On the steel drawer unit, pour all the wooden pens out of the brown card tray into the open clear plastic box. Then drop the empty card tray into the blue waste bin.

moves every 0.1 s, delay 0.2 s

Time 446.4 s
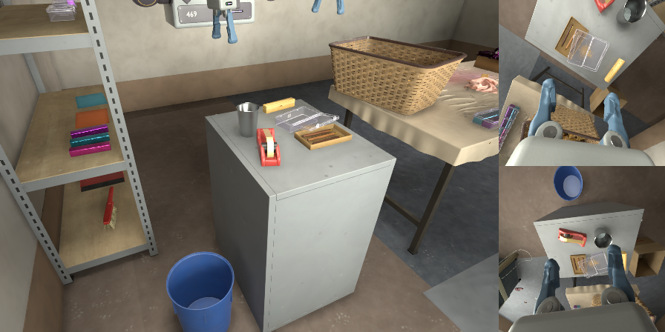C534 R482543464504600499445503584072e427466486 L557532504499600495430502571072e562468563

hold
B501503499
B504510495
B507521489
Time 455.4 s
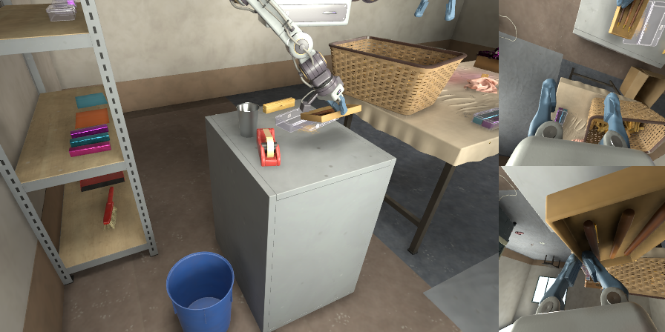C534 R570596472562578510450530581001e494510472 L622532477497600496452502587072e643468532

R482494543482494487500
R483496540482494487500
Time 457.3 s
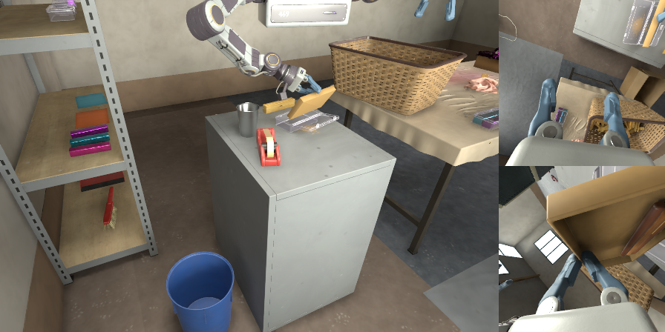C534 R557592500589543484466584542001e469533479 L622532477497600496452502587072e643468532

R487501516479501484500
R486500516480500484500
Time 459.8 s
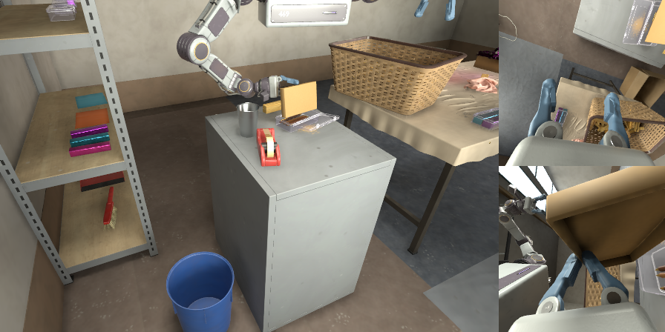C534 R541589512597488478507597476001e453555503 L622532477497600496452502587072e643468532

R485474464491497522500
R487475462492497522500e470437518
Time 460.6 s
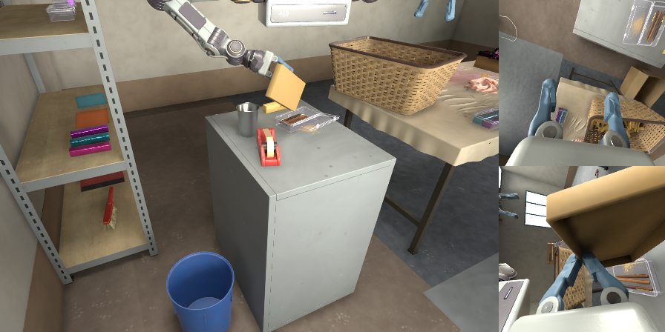C534 R531573488592534483462582457001e434516508 L622532477497600496452502588072e643468532

R484491463491498524500
R483493465491498524500
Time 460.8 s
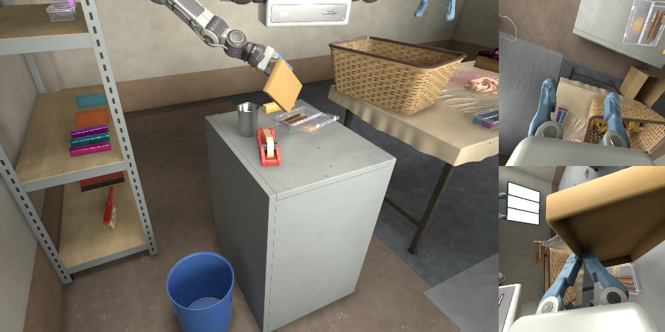C534 R529570482588545482453574452001e433512510 L622532477497600496452502587072e643468532

R481496467491497524500
R480499471491497524500
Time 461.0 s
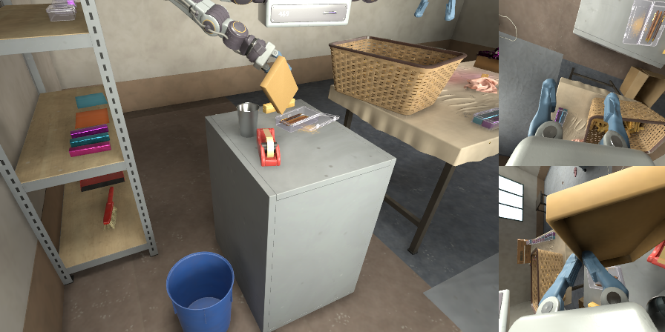C534 R527569476581555481444564448001e434507508 L622532477497600496452502587072e643468532

R477503474491497523500
R475508479491497523500
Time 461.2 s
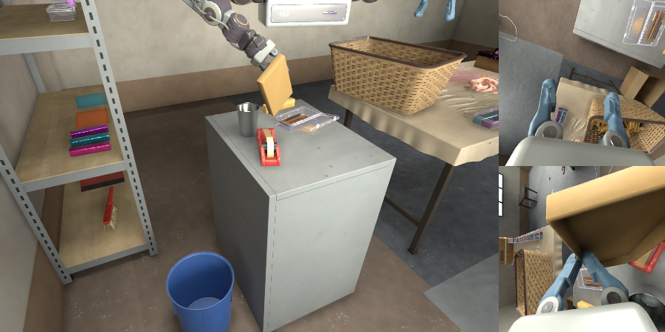C534 R524568470573565479437553444001e436502506 L622532477497600496452502587072e643468532

R472513483491497524500
R469519488491497524500
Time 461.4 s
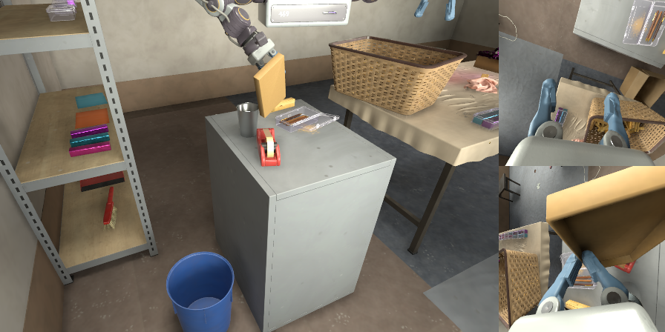C534 R520568466565573477431542440001e439497504 L622532477497600496452502587072e643468532

R465524492491498524500
R461533499492498523500
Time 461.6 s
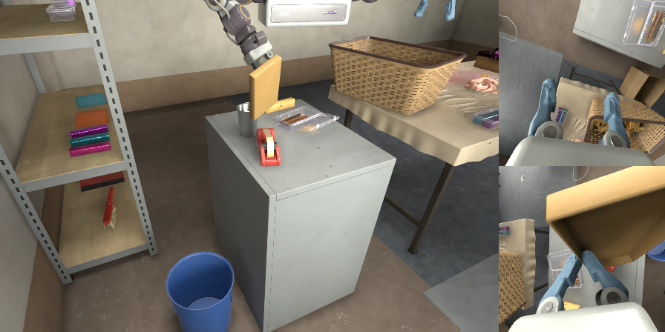C534 R516570463555579474428529437001e441493503 L622532477497600496452502587072e643468532

R458541504492497523500
R458548509493497521500
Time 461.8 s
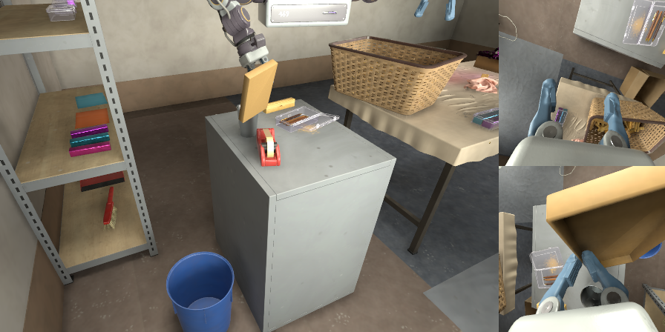C534 R510573461544584470426516435001e443491501 L622532477497600496452502587072e643468532

R461549512494498519500e497523491
R469542512495499514500e496524493
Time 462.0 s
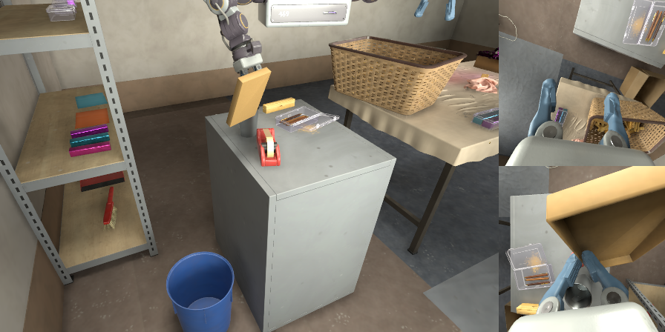C534 R504580461534588467425503434001e444492500 L622532477497600496452502587072e643468532

R479531510497499509500
R488518506498499505500
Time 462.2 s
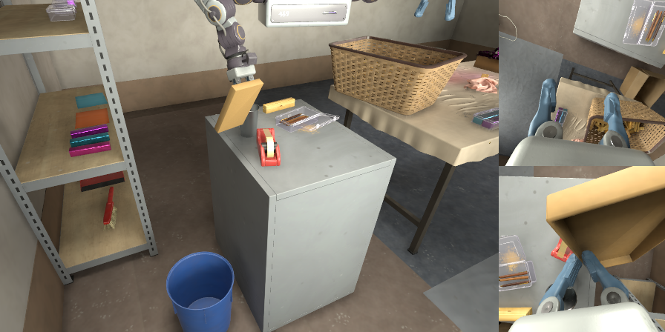C534 R497588462524590463427492433001e444495498 L622532477497600496452502587072e643468532

hold
hold
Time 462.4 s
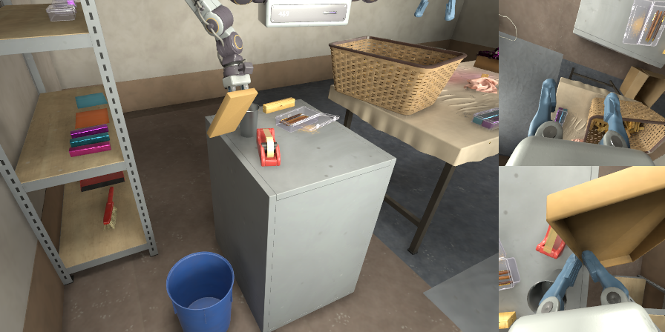C534 R493594464519590461428486432001e443499497 L622532477497600496452502587072e643468532

hold
hold
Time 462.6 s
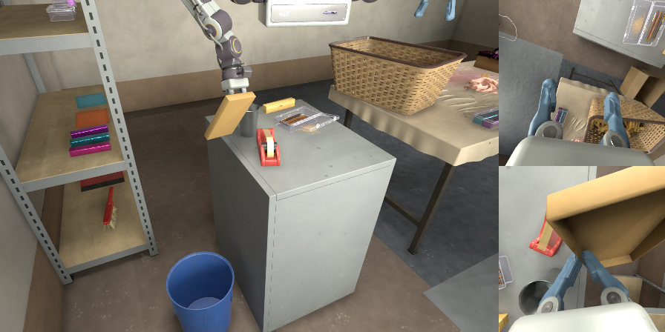C534 R491596465517590461428484432001e443500497 L622532477497600496452502588072e643468532

B501499500
B507495502
B518487505
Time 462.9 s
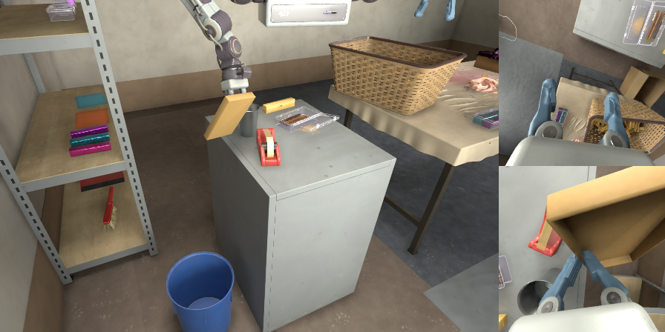C534 R491596465517590461428484432001e443500497 L622532477497600496452502588072e643468532

B530479507
B541472509
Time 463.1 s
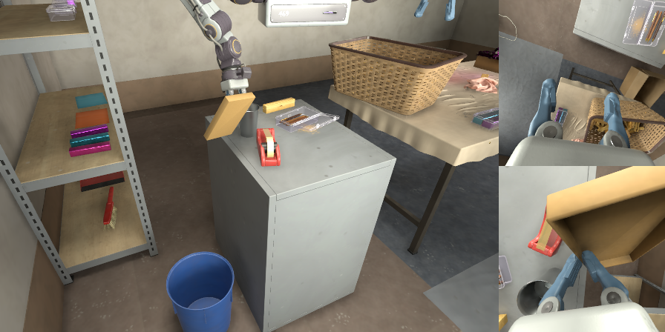C534 R491596464517590461428484432001e443500496 L622532477498600496451502587072e642468531

B547468511
B549467512
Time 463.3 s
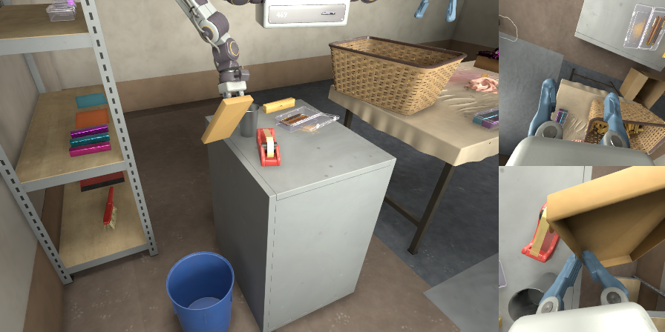C534 R489596457518590461429484431001e440500488 L619532471498600496451502587072e639468526

B546469511
B539473509
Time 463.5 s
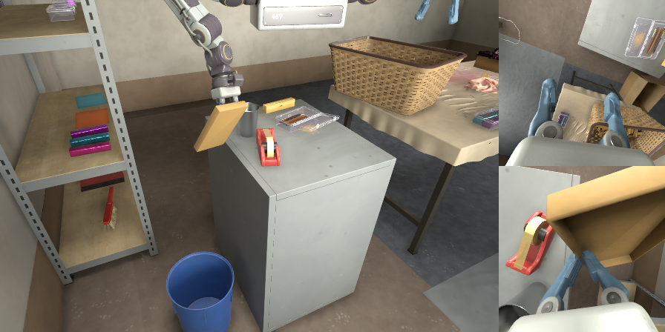C534 R485596445518590461430484430001e436500476 L615532461498600496449502586072e635468517

B529480507
B516489504
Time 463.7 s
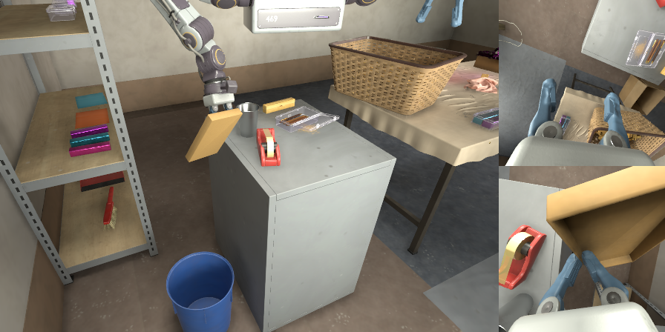C534 R481596433519590462431484429001e432500463 L611532451498600496448502585072e630468507

hold
hold
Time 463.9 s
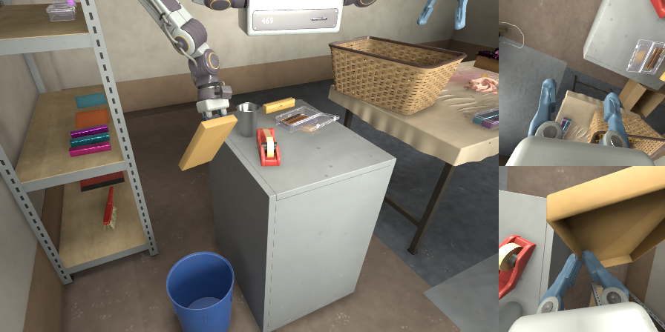C534 R479596424519590462432484428001e429500454 L609532444498600496447502585072e627468500

hold
hold
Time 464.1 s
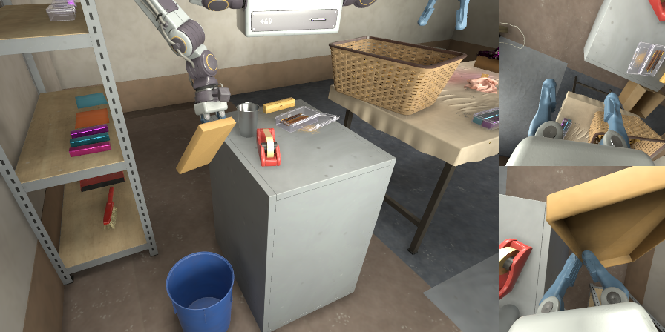C534 R479596422519590462432484428001e429500452 L608532442498600496447502584072e626468499

hold
hold
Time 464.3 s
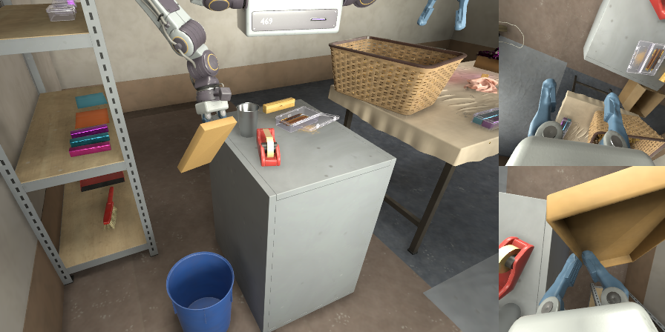C534 R479596424519590462432484428001e429500453 L609532443498600496447502585072e626468499

hold
R500503500 L500503500
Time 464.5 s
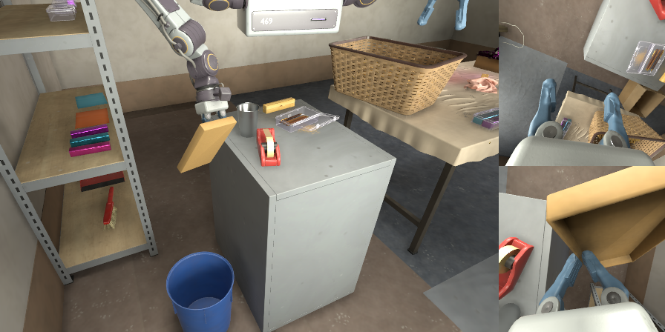C534 R479596423519590462432484428001e429500453 L609532443498600496447502585072e626468499

R500509500e500509500 L500509500e500509500
R500516500e500517500 L500516500e500517500
R500524500e500524500 L500524500e500524500
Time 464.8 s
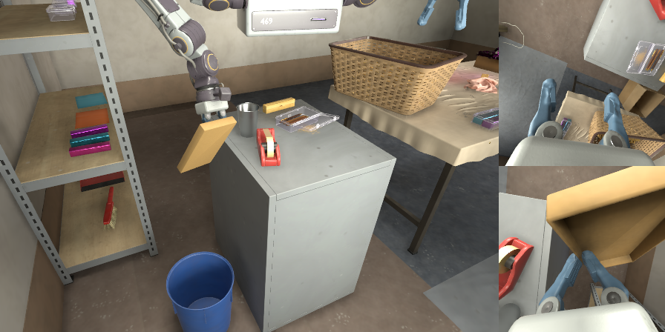C534 R479596423519590462432484428001e429500452 L609532443498600496447502585072e626468499

R500530500e501529498 L500530500e501528499
R500532500e501530498 L500532500e502529499
